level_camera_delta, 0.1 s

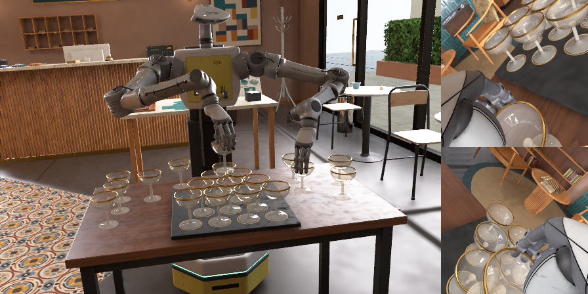R -7 381 1387, 0 100 0, 46 0 -89, 81, tips 11 4 134, 25 99 136, 6 102 135, -11 97 131. L 289 503 1447, 0 100 0, 35 0 94, 103, tips 9 8 133, 25 -111 135, 7 -111 135, -11 -111 131. Base. Camera 609, -2 27 96, 100 6 0

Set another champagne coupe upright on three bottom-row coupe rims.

R500501500500500500486t497513500i499493500m500495500r500498500 L500500500500500500496t501496500i500503500m500502500r500502500 B500500500
